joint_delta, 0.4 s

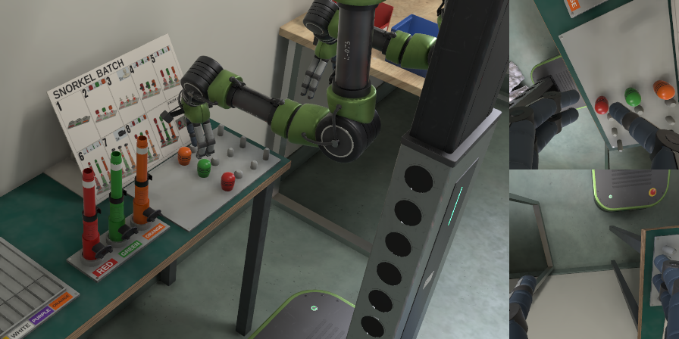R joints -7 -19 112 -40 -97 -87, 334 -260 947, 0 0 -100, 0 100 0, 126, tips 0 -75 146, 12 74 147, -12 74 147. L joints 5 -16 108 25 -65 146, 394 193 935, -12 -8 -99, 89 -45 -7, 33, tips 0 26 145, 12 -24 146, -12 -24 147. Torso joints 815. Base. Camera -468 1309 1984, 42 -67 -62, -80 -60 10

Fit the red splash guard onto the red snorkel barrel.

Ri500500500m500500500 L290472398410730596499t500500500i500500500m500499500 B500500500
